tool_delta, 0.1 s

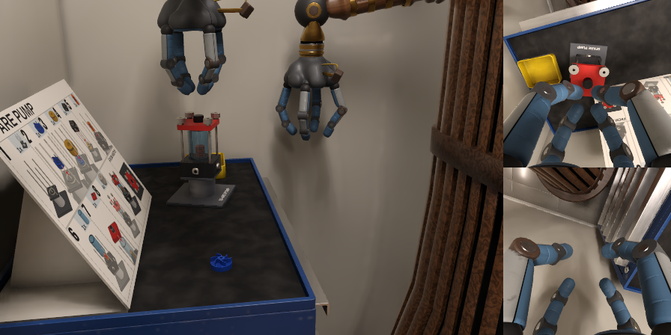R 141 279 1163, 0 100 0, -94 0 33, 66, tips 0 -43 179, 42 0 179, 0 42 179, -42 0 179. L -117 139 979, 0 100 0, 63 0 -78, 24, tips 0 22 179, 22 0 179, 0 -22 178, -22 0 179. Base. Camera 382, -1 31 95, 100 2 0

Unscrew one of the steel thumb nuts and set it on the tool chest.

R500500500500500500501i501500501m500501501r499500501 L500503501501500521501i500500500m500500500r500500500 B500500500
